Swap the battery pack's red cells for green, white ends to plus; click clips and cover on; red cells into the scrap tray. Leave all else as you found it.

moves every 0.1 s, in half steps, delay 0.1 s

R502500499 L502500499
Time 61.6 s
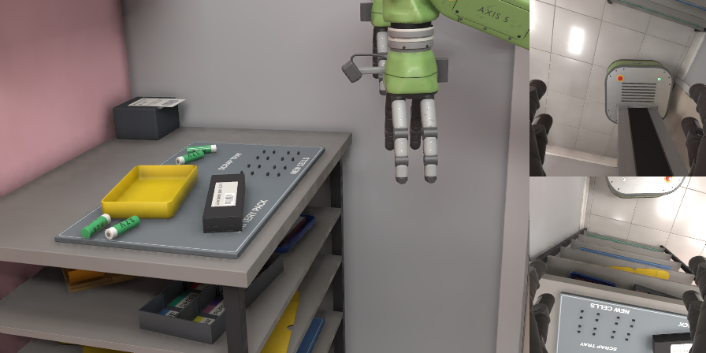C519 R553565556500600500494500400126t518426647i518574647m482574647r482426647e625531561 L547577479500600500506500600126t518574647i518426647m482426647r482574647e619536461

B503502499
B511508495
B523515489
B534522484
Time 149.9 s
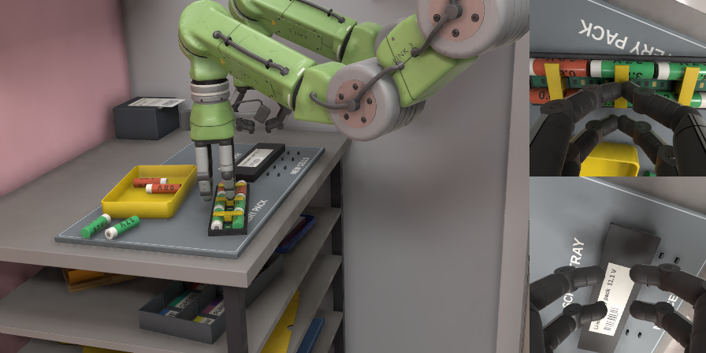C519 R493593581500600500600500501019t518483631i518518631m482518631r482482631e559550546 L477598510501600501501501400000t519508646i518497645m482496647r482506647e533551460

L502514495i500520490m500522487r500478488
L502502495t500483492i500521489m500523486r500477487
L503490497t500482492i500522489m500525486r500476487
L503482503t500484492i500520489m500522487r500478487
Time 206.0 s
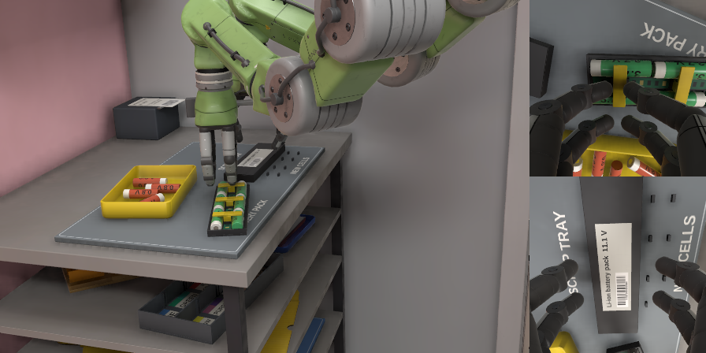C519 R492594569500600500595500469071t518456647i518543647m482543647r482457647e554549526 L477596525500600500501500400008t519512646i518488646m482490647r482511647e514549459

Lt500496500i500504500m500505500r500495500
Lt500496500i500505500m500504500r500495500
Lt500496500i500505500
L501502497t500499499i500502499m500505498r500496498
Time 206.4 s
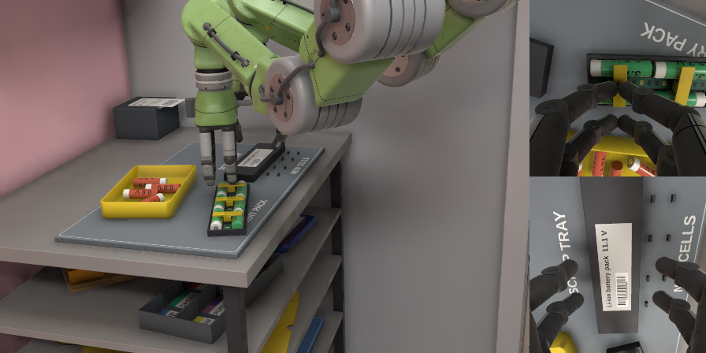C519 R492594569500600500595500469071t518456647i518543647m482543647r482457647e554549526 L477596525500600500501500400000t519507646i518492647m482493648r482507647e514549459

L501508497t500490495i500514493m500517491r500483491
L501514497t500485492i500521488m500523487r500477487
L501516497i500521489m500524487r500477488
L501522497t500484492i500522488m500525486r500476487
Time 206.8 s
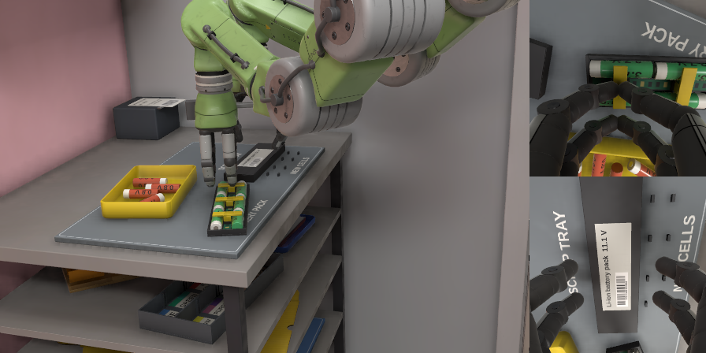C519 R492594568500600500595500469071t518456647i518543647m482543647r482457647e554549526 L477597525500600500501500400000t519507646i518493646m482495647r482505646e514549459

L501530497t500483491i500523487m500526485r500475486
L501532497t500482491i500524486m500527485r500474485
L501530497t500481491i500525486m500528484r500473484
Lt500480490i500526485m500529483r500472483
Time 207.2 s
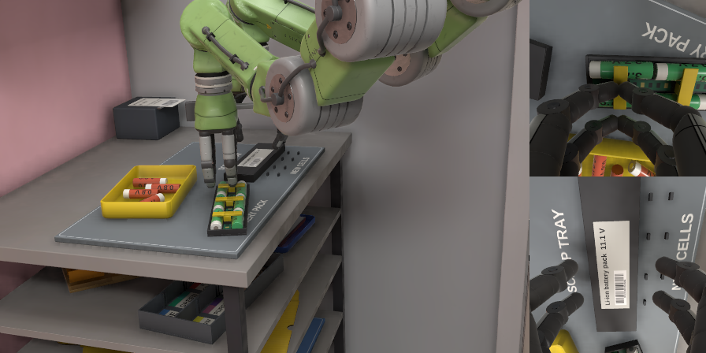C519 R492593568500600500595500469071t518456647i518543647m482543647r482457647e554549526 L477598526501600501501501400000t519507646i518494646m482495647r482505646e513549459

Li500527484m500530481r500471482
Lt500479489i500528483m500531480r500470481
R497504502 L501524494t500478488i500529482m500532479r500469480
R493514500 L502512496t500477488i500531481m500533478r500468479
R493522500500498500500 L502500496t500476487i500532480m500534477r500467478
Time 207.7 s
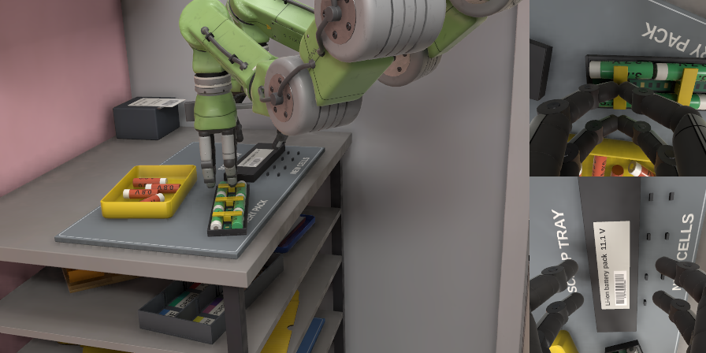C519 R492594568500600500595500469071t518456647i518543647m482543647r482457647e553550526 L477598526501600501501501400000t519507646i518493646m482496647r482505646e513549459

R497526499 L502488496i500533479m500535476r500466477
R501526497 L503480491499502503500t500480489i500529482m500530480r500470481
R502524496 L510478479501504502500t500502498i500505495m500505495r500495495
R504518495t500505500i500495500m500495500r500505500 L517486454501508502500t500530501i500471501m500470501r500529501
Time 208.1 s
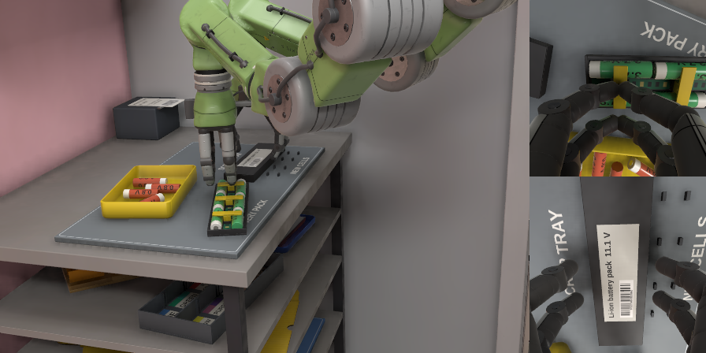C519 R491600569500600500595500470071t518456647i518543647m482543647r482457647e554552526 L477596525500600500500500400000t519507647i518494646m482496647r482505646e514549458

Rt500511500i500489500m500490500r500510500 L526492424500514500500t500537501i500456501m500455500r500544500
Rt500512500i500488500m500488500r500512500 L536498403500518500500t500538500i500456502
Rt500512500i500488500m500488500r500512500 L540502391500520500500t500520499i500475499
Rt500501500i500499500m500492500r500501500 L539502387497522499500m500490499r500510499
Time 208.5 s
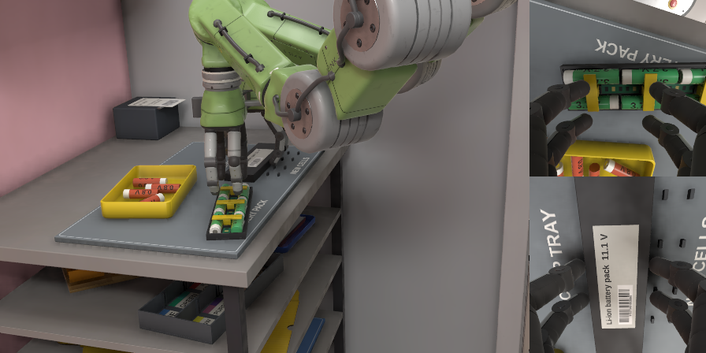C519 R491602568500600500595500470055t518465647i518536647m482536647r482465647e554552526 L483594509499600501490501401075t519545647i518455648m482456647r482544647e523553441

Rt500515496i500476494m500480495r500522494 L539500387497522499500
Rt500532488i500453480m500456483r500544481 L542502390497522499500
Rt500545478i500439463m500441466r500559464 L540502395497520499500
L533502410497516499500
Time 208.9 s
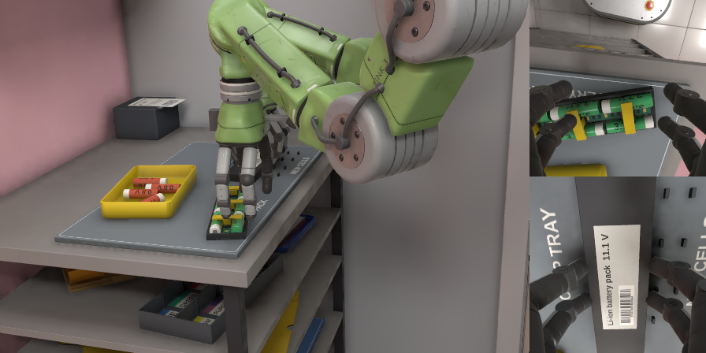C519 R491602568500600500595500470052t518467647i518535647m482535646r482467646e554552526 L491594488499600501476501403084t519550647i518450646m482451647r482550647e531554426

R502500499t500543479r500557466 L524502436497512499500
L515502461499508498500
L508500483
hold
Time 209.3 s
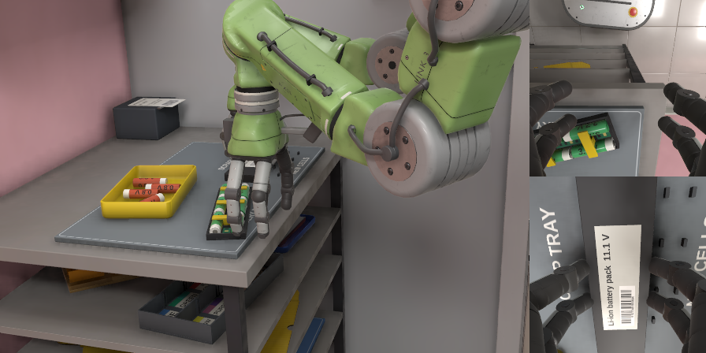C519 R491602568500600500595500470051t518468646i518535646m482535646r482468646e554552526 L496594474500600501467501406084t519550647i518450646m482451647r482550647e540553414

hold
hold
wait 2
L503502501
hold
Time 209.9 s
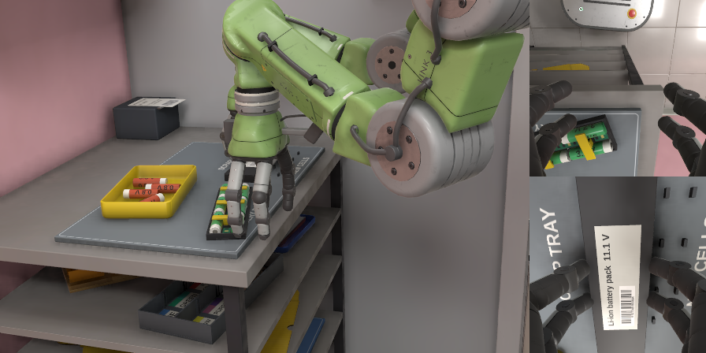C519 R491602568500600500595500470051t518468646i518535646m482535646r482468646e554552526 L496594474500600500467500406084t519550647i518450646m482451647r482550647e540553414

hold
hold
R502484499
R499470496
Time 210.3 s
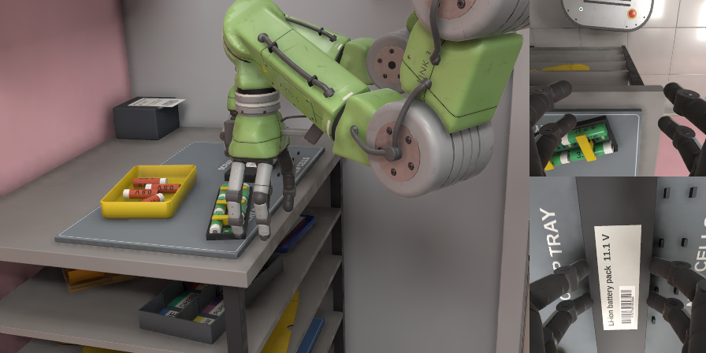C519 R491602568500600500595500470051t518468646i518535646m482535646r482468646e554552526 L496595474500600500467500406084t519550647i518450646m482451647r482550647e540553414

R492464481500498500500
R481468462500494500500
R468478435500490500500
R457492411500488500500
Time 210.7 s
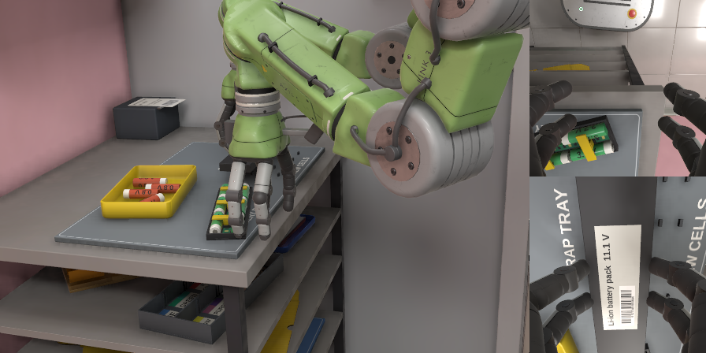C519 R487595561500600500597500474051t518468646i518535646m482535646r482468646e553549524 L496595474500600500467500406084t519550647i518450646m482451647r482550647e540553414

R458498398500488500500
R466498395498486501500
R481498393498486501500
R494500391498486501500
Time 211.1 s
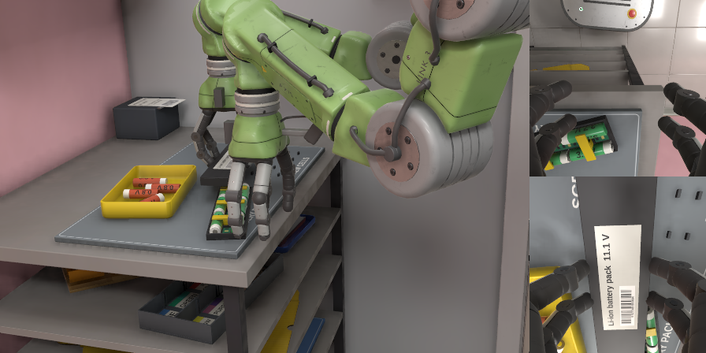C519 R480595542500600501598500482051t518468646i518535646m482535646r482468646e552549521 L496595474500600500467500406084t519550647i518450646m482451647r482550647e540553414

R504498388498486501500
R512498388497486499500
R516500395497488499500
R514500406498488501500
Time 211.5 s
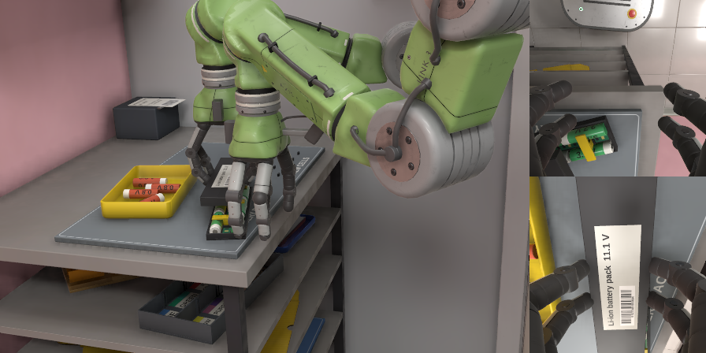C519 R481595519500600500600500492051t518468646i518535646m482535646r482468646e555548516 L496595474500600500467500406084t519550647i518450646m482451647r482550647e540553414

R511500430498492501500
R506498455497494499500
R504498478
hold
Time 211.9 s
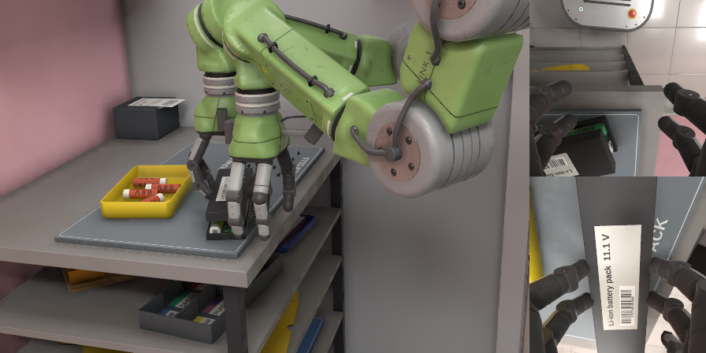C519 R482595505500600500600500498051t518468646i518535646m482535646r482468646e557548513 L496595474500600500467500406084t519550647i518450646m482451647r482550647e540553414

hold
hold
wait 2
R501500502
hold
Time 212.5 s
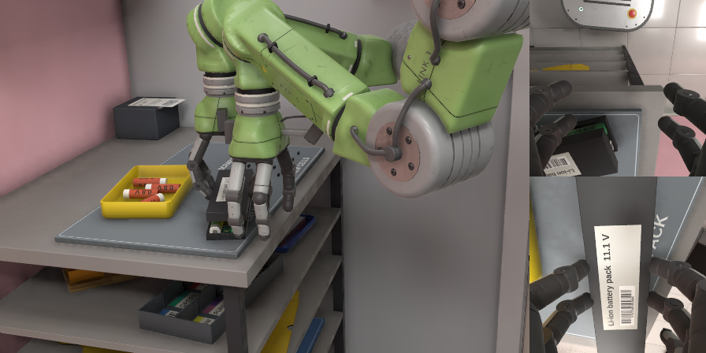C519 R482595505500600499600500498051t518468646i518535646m482535646r482468646e557548513 L496595474500600500467500406084t519550647i518450646m482451647r482550647e540553414

hold
hold
R501508502
R499516503
R499518503
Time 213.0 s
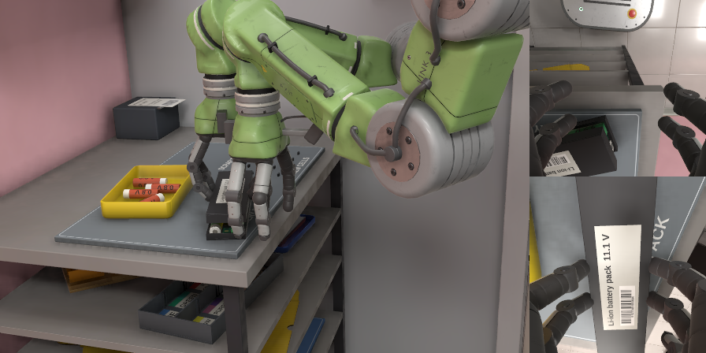C519 R482597506500600499600500498051t518468646i518535646m482535646r482468646e557549513 L496595474500600500467500406084t519550647i518450646m482451647r482550647e540553414

R501518502
R500518500
R503516501
R503518501
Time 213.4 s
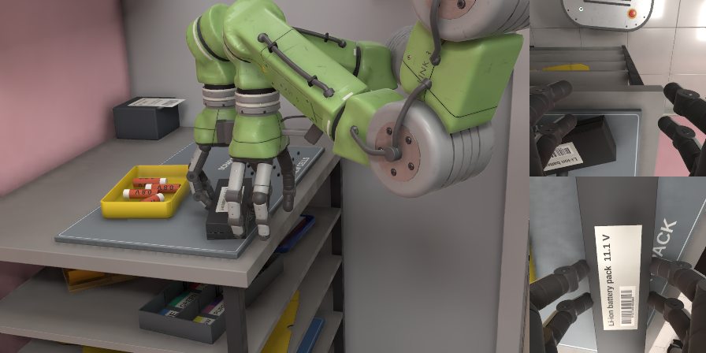C519 R482599506500600499600500498050t518469646i518535646m482535646r482468646e557550513 L496595474500600500467500406084t519550647i518450646m482451647r482550647e540553414

R503524501
R503528501i500440465 L498500501
R503532501
R503534501
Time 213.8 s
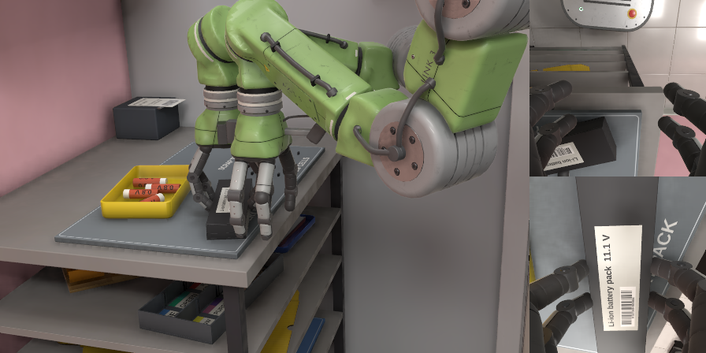C519 R482600506499600500600501498050t518469646i518535646m482535646r482469646e557550513 L497594473500600500467500406084t519550647i518450646m482451647r482550647e540553414

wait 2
R503524501
R503514501
R503504501
R503496501
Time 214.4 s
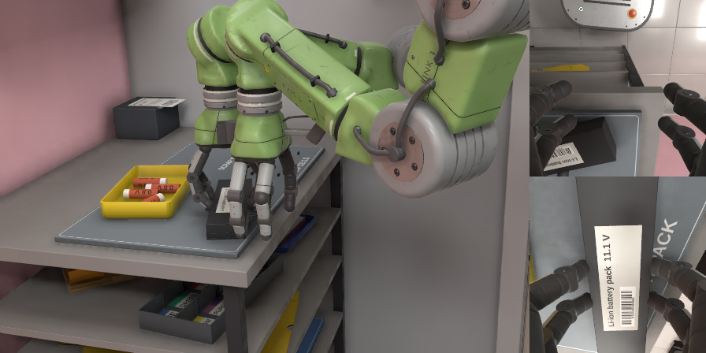C519 R482600506500600500600500498050t518469646i518535646m482535646r482469646e557550513 L496595474500600500467500406084t519550647i518450646m482451647r482550647e540553414

R503486501
R503480501
R502482499
hold
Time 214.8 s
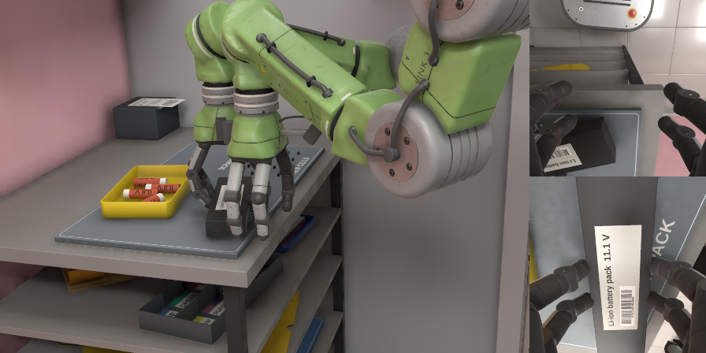C519 R482598506500600499600500498050t518468646i518535646m482535646r482468646e557549513 L496595474500600500467500406084t519550647i518450646m482451647r482550647e540553414

hold
hold
R503508501
R503516501t500533487i500451478m500453480r500546479
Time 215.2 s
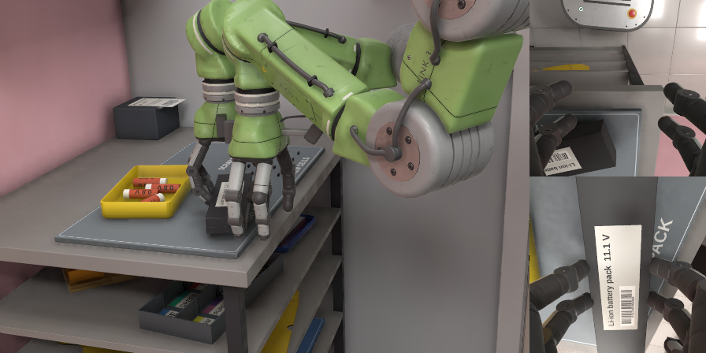C519 R482597506500600499600500498050t518468646i518535646m482535646r482468646e557549513 L496595474500600500467500406084t519550647i518450646m482451647r482550647e540553414

R503512501t500512497i500481496m500482496r500518496
R502502499t500499500i500500501m500500501r500500501
Rt500499500i500501500m500501500r500499500
Rt500499500i500501500m500501500r500499500
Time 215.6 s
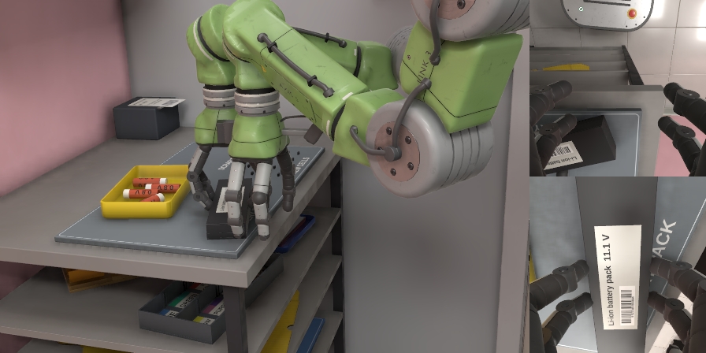C519 R482599506500600499600500498053t518467646i518536646m482536646r482467646e558550513 L496595474500600500467500406084t519550647i518450646m482451647r482550647e540553414

Rt500499500i500501500m500501500r500499500
Rt500495500i500505500m500505500r500494500
Rt500491500i500507500m500507500r500491500
Rt500493501i500506500m500506500
Ri500502500m500502500r500496500
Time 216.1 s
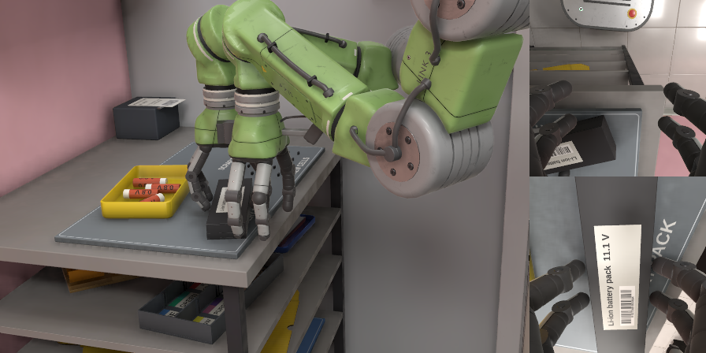C519 R482600506500600499600500498064t518461646i518541647m482541647r482461647e558550513 L496595474500600500467500406084t519550647i518450646m482451647r482550647e540553414

R501496502t500498500i500501500m500501500r500497500
R501482502t501493500i500506500m500506500r500493500
R501462502t501488500i500512500m500512500r500487500 L502496499
R502444511t500487500i500513500m500513500r500487500 L502484499
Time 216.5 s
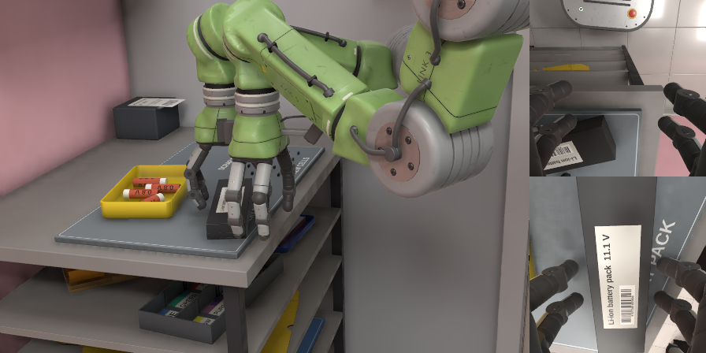C519 R482598506500600499600500498073t518455647i518545647m482545647r482455647e558549513 L496595474500600500467500406084t519550647i518450646m482451647r482550647e540553414

R503432522t500491500 L503468501
R502426539 L503452501
R504428553r500498500 L503442501
R504442548 L502448499
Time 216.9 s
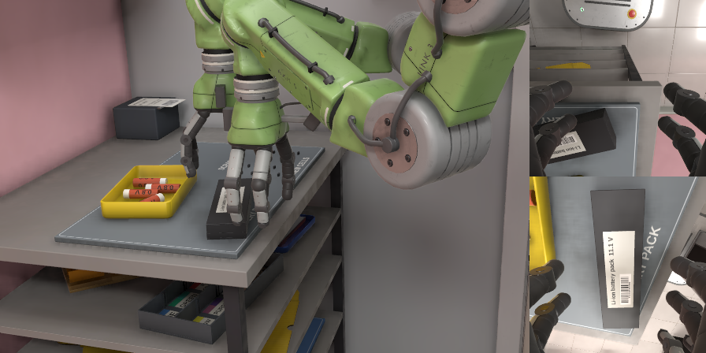C519 R482585511499600499600501498098t518443647i518557647m482557647r482443647e556544514 L496588474500600500467500406084t519550647i518450646m482451647r482550647e539550415

R504460534i500501500 L503460501
R502480518e497490502 L502480499e502470499
L502492499
hold
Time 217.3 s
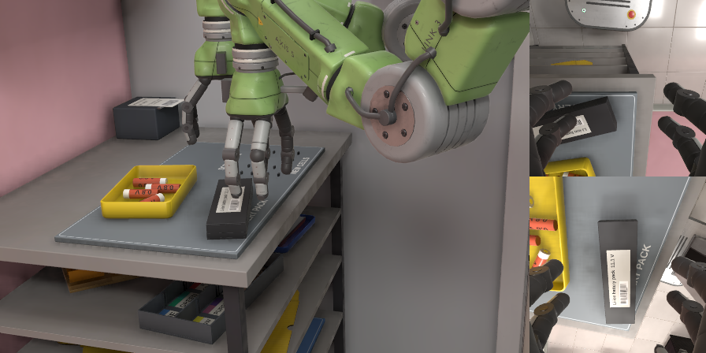C519 R482576519500600499600500498100t518442647i518558647m482557647r482442647e555538515 L496580474500600500467500406084t519550647i518450646m482451647r482550647e539543415

hold
hold
hold
hold
